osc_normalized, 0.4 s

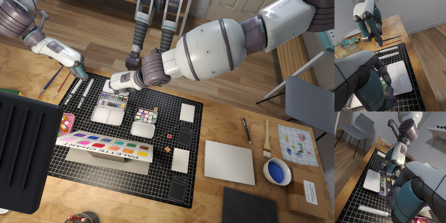R 586 -155 93, 4 21 -98, 18 96 21, 0, tips 30 54 100, 26 60 154, 8 54 93. L 562 8 41, -17 -4 -98, -26 96 1, 0, tips 24 -42 133, 27 -71 135, 9 -55 79. Base. Camera 948 177 654, -49 5 -87, -21 96 17

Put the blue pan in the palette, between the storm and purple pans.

[-0.024, -0.050, 0.019, 0.000, -0.004, 0.013, 1.00, 0.000, 0.000, 0.000, 0.000, 0.000, 0.000, 0.000, 0.000, 0.000, 0.159, -0.354, -0.006, -0.076, 0.292, -0.098, 1.00, 0.000, 0.000, 0.000, 0.000, 0.000, 0.000, 0.000, 0.000, 0.000, 0.000, 0.000, 0.000]
